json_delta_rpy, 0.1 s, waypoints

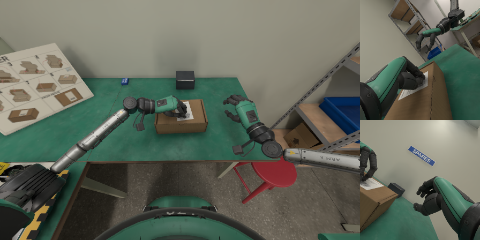R 481 -200 938, 78 25 -58, 55 18 82, 24, tips 15 27 124, 21 66 125, 4 66 125, -13 67 121, -28 69 110. L 475 -12 890, 13 -59 -80, -17 78 -60, 0, tips 13 -47 122, 22 -51 126, 4 -53 126, -13 -49 121, -28 -53 109. Base. Head 0 46. Camera 124 0 1308, 62 0 -79, 0 -100 0

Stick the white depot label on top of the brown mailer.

{"right": {"position": {"x": 1.1, "y": 0.1, "z": -1.8}, "rotation": {"roll": 0.0, "pitch": 0.1, "yaw": 0.0}, "grip": 0.26, "thumb": {"thumb_x": -0.1, "thumb_y": 0.3, "thumb_z": -0.1}, "index": {"index_x": 0.7, "index_y": -0.6, "index_z": 0.0}, "middle": {"middle_x": 0.0, "middle_y": -0.6, "middle_z": 0.0}, "ring": {"ring_x": -0.3, "ring_y": -0.7, "ring_z": 0.1}, "little": {"little_x": 0.1, "little_y": 0.1, "little_z": 0.0}}, "left": {"position": {"x": -0.1, "y": -1.4, "z": -12.9}, "rotation": {"roll": -0.1, "pitch": 0.1, "yaw": -0.1}, "thumb": {"thumb_x": 3.0, "thumb_y": -8.0, "thumb_z": -3.0}, "index": {"index_x": -1.0, "index_y": 8.0, "index_z": -3.0}, "middle": {"middle_x": 0.0, "middle_y": 4.0, "middle_z": -2.0}, "ring": {"ring_x": 1.0, "ring_y": 0.0, "ring_z": 0.0}, "little": {"little_x": 0.0, "little_y": -0.1, "little_z": 0.0}}, "base": {"forward": -0.5, "left": -0.6, "turn_left": 0.0}, "head": {"pan": 0.3, "tilt": 0.0}}
